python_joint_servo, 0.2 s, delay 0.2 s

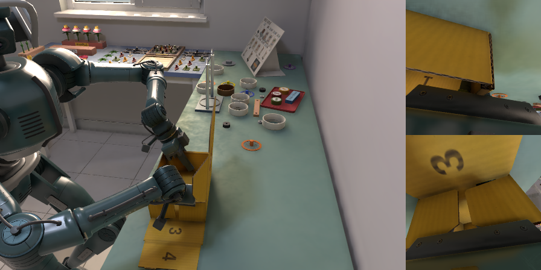R joints 68 30 -68 79 98 -75 -53, 520 -57 780, -8 57 -82, -100 -8 4, 70. L joints 81 35 -92 109 -129 81 -96, 515 117 783, 51 5 -86, -10 100 0, 10. Torso joints 252. Base. Camera 721 -722 1415, -16 84 -51, 98 19 0
right.servo_j([1.179, 0.528, -1.195, 1.373, 1.713, -1.307, -0.921])
right.gripper.move(0.070)
left.servo_j([1.419, 0.609, -1.606, 1.901, -2.258, 1.417, -1.682])
left.gripper.move(0.010)
torso.move(0.252)
base.move(0.000, 0.000, 0.000)

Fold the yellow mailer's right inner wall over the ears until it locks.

right.servo_j([1.256, 0.616, -1.112, 1.485, 1.756, -1.383, -0.816])
right.gripper.move(0.019)
left.servo_j([1.399, 0.609, -1.629, 1.904, -2.313, 1.394, -1.663])
left.gripper.move(0.006)
torso.move(0.251)
